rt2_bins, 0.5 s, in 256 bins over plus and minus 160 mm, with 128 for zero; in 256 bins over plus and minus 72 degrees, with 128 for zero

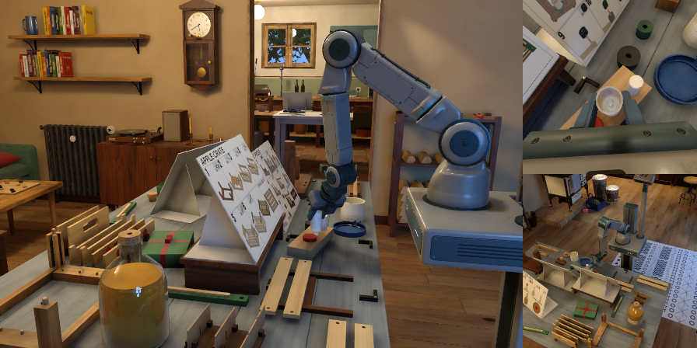R 445 -204 98, 34 -54 -77, -84 -54 0, 35. Camera 344 1156 563, 20 -95 -23, -98 -21 0

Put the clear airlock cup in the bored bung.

0 128 128 189 128 128 128 197
